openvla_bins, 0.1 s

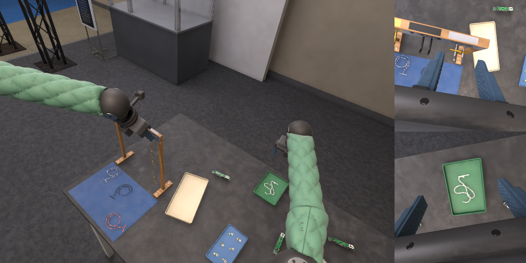R 397 121 1032, 9 57 82, 80 44 -40, 106. L -186 9 838, 24 42 88, 77 47 -43, 46. Camera 962, 7 -73 -68

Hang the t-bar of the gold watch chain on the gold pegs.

128 128 129 128 128 128 245 129 130 134 128 128 128 107
